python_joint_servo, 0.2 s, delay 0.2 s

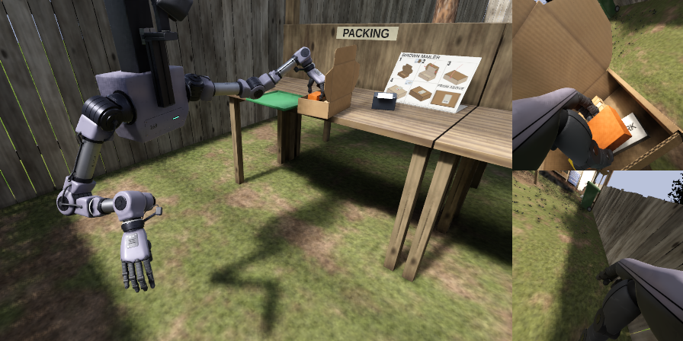R joints -21 26 129 -8 -81 59, 360 -410 650, 7 0 -100, 74 -68 5, 96, tips 15 -12 123, 26 105 124, 5 106 125, -16 106 122, -40 102 103. L joints 60 63 54 52 -96 -44, 451 764 940, -5 15 -99, -99 16 7, 50, tips 15 -13 124, 23 -78 125, 5 -78 125, -12 -43 56, -28 -40 51. Torso joints 233. Base. Camera 976 -760 1332, -46 75 -48, 86 51 -3
right.servo_j([-0.372, 0.452, 2.254, -0.132, -1.406, 1.022])
right.gripper.move(0.096)
right.move_thumb(0.015, -0.012, 0.123)
right.move_index(0.026, 0.105, 0.124)
right.move_middle(0.005, 0.106, 0.125)
right.move_ring(-0.016, 0.106, 0.122)
right.move_little(-0.040, 0.102, 0.103)
left.servo_j([1.051, 1.097, 0.944, 0.908, -1.676, -0.773])
left.gripper.move(0.050)
left.move_thumb(0.015, -0.013, 0.124)
left.move_index(0.023, -0.078, 0.125)
left.move_middle(0.005, -0.078, 0.125)
left.move_ring(-0.012, -0.043, 0.056)
left.move_little(-0.028, -0.040, 0.051)
torso.move(0.233)
base.move(0.000, 0.000, 0.000)

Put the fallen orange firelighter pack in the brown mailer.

right.servo_j([-0.372, 0.451, 2.254, -0.133, -1.405, 1.021])
left.servo_j([0.879, 1.135, 0.991, 1.030, -1.572, -0.737])
left.gripper.move(0.036)
left.move_thumb(0.016, -0.031, 0.121)
left.move_index(0.023, -0.068, 0.124)
left.move_middle(0.005, -0.070, 0.124)
